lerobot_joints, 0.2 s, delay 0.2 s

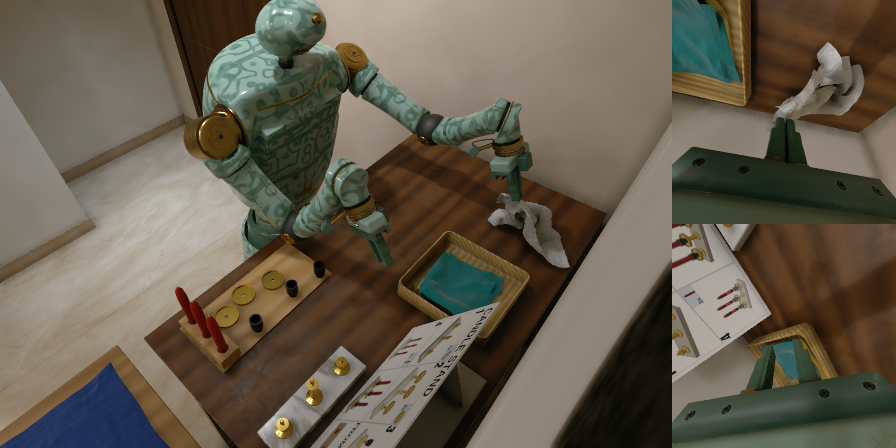R joints 42 -14 -13 121 57 -164 5, 551 -133 143, 55 0 -84, -80 30 -52, 26. L joints 73 14 -22 80 76 -137 72, 690 224 178, 43 0 -90, -1 100 0, 2. Torso joints 213. Base. Camera 897 -651 897, -48 50 -72, 74 67 -2
{"right_j1.pos": 42.3, "right_j2.pos": -14.0, "right_j3.pos": -12.9, "right_j4.pos": 120.9, "right_j5.pos": 57.1, "right_j6.pos": -163.6, "right_j7.pos": 5.5, "right_grip.pos": 24, "left_j1.pos": 72.9, "left_j2.pos": 14.0, "left_j3.pos": -22.1, "left_j4.pos": 80.5, "left_j5.pos": 76.0, "left_j6.pos": -136.9, "left_j7.pos": 72.1, "left_grip.pos": 2, "t1.pos": 213.4, "forward.pos": 0.0, "left.pos": 0.0, "turn_left.pos": 0.0}

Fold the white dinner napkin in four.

{"right_j1.pos": 42.3, "right_j2.pos": -14.0, "right_j3.pos": -12.8, "right_j4.pos": 120.9, "right_j5.pos": 57.1, "right_j6.pos": -163.7, "right_j7.pos": 5.5, "right_grip.pos": 24, "left_j1.pos": 74.9, "left_j2.pos": 18.7, "left_j3.pos": -23.1, "left_j4.pos": 89.2, "left_j5.pos": 90.3, "left_j6.pos": -148.4, "left_j7.pos": 86.7, "left_grip.pos": 2, "t1.pos": 213.1, "forward.pos": 0.0, "left.pos": 0.0, "turn_left.pos": 0.0}
